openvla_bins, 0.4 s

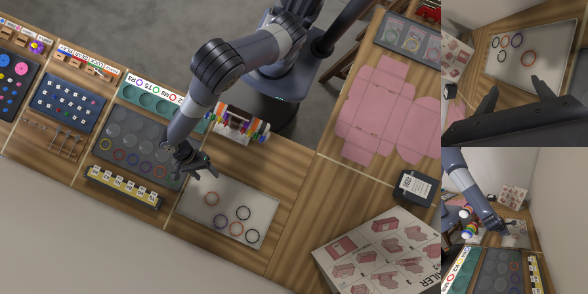R -52 109 978, 47 58 66, -87 17 47, 72. Base. Camera 1108, -1 -7 -100

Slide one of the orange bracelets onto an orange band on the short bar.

135 182 155 101 68 81 168 128 128 128
